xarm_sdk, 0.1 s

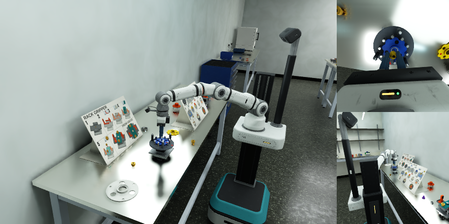R 647 -458 121, 0 -1 -100, -92 -39 1, 18. Base. Camera 1783 133 763, -84 -41 -36, -45 89 4
arm.set_servo_cartesian([646.7, -458.3, 121.2, 179.6, -0.4, -67.2])
arm.set_gripper_position(140)
base.move(0.0, 0.0, 0.0)

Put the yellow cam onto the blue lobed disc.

arm.set_servo_cartesian([646.7, -457.3, 116.8, 179.6, -0.4, -66.2])
arm.set_gripper_position(2)
base.move(-0.2, 0.0, 0.0)
